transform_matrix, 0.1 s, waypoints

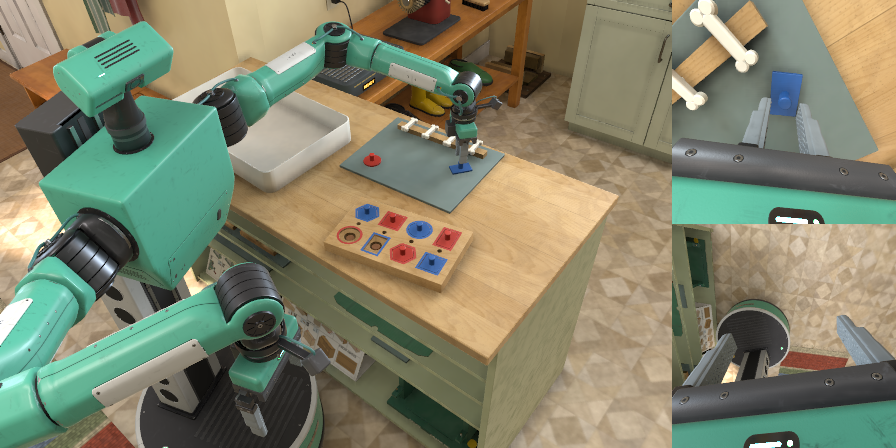R 524 -334 1133, 0 0 -100, 0 -100 0, 110. L 563 624 878, 0 -1 -100, 48 -88 0, 28. Base. Camera 850 -691 1882, -35 65 -68, 92 39 -10
right matrix: 1.000 0.000 -0.001 0.524 0.000 -1.000 -0.002 -0.334 -0.001 0.002 -1.000 1.133; gripper: 0.110
left matrix: 0.879 0.476 -0.005 0.563 0.476 -0.879 -0.005 0.624 -0.007 0.002 -1.000 0.878; gripper: 0.028
base: 0.000 0.000 0.000

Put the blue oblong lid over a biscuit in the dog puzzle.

right matrix: 1.000 0.000 0.000 0.523 0.000 -1.000 -0.001 -0.334 0.000 0.001 -1.000 1.133
left matrix: 0.879 0.477 -0.003 0.564 0.477 -0.879 -0.001 0.623 -0.003 0.000 -1.000 0.876
